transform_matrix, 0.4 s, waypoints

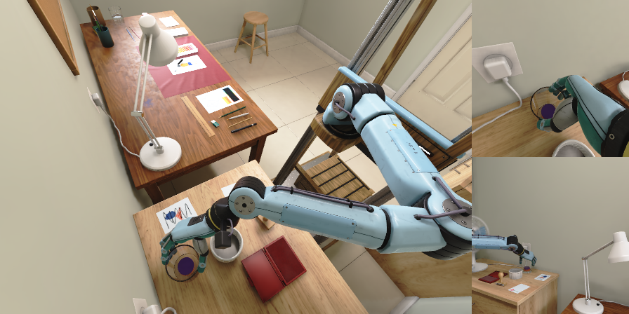R 907 86 927, 39 42 -82, 74 -68 0, 70, tips 15 6 125, 20 90 125, 4 90 125, -13 84 122, -27 87 109. Camera 875 204 1500, -33 -47 -82, -87 50 7
matrix: 0.552 0.737 0.389 0.907 0.604 -0.676 0.423 0.086 0.575 0.001 -0.818 0.927; gripper: 0.070; thumb: 0.015 0.006 0.125; index: 0.020 0.090 0.125; middle: 0.004 0.090 0.125; ring: -0.013 0.084 0.122; little: -0.027 0.087 0.109

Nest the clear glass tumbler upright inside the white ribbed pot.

matrix: 0.552 0.737 0.390 0.894 0.602 -0.676 0.425 0.086 0.576 0.001 -0.817 0.977; gripper: 0.055; thumb: 0.018 0.046 0.117; index: 0.020 0.066 0.123; middle: 0.004 0.076 0.123; ring: -0.012 0.080 0.122
